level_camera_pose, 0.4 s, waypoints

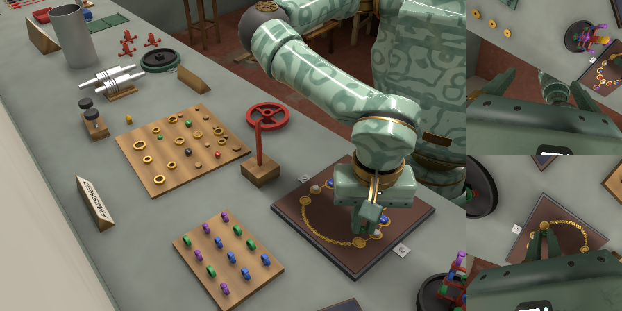R 173 528 403, 0 100 1, -99 0 13, 13. L 437 363 288, 0 100 0, -82 0 57, 110. Base. Camera 1450, -6 66 75, 100 8 0
R543632351500600501401500513013 L609591322500600500418500557110 B500500500

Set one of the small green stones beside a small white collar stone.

R543635350500600500401500512008
